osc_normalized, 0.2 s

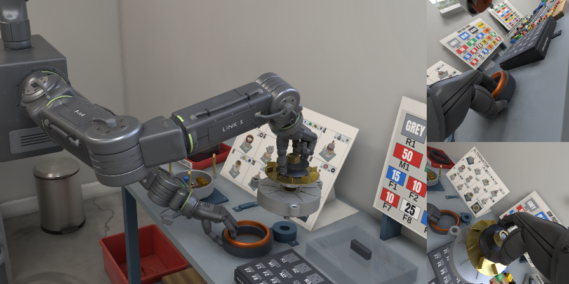R 483 -494 314, 0 0 -100, 91 41 0, 49, tips 12 13 104, 22 74 105, 6 73 105, -8 36 47, -18 35 42. L 449 -286 22, 30 -23 -92, -73 57 -38, 15, tips 17 -28 103, 17 -59 105, 2 -52 105, -10 -52 102, -22 -56 92. Base. Camera -136 -1307 795, 44 81 -39, 88 -48 0

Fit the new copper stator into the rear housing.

[0.000, 0.000, 0.000, 0.000, 0.000, 0.000, 0.16, 0.000, 0.000, 0.000, 0.000, 0.000, 0.000, 0.000, 0.000, 0.000, 0.000, 0.000, 0.000, 0.000, 0.000, 0.000, 0.000, 0.000, 0.000, 0.000, 0.000, 0.000, 0.99, 0.000, 0.000, 0.000, 0.000, 0.000, 0.000, 0.000, 0.000, 0.000, 0.000, 0.000, 0.000, 0.000, 0.000, 0.000, 0.000, 0.000, 0.000]
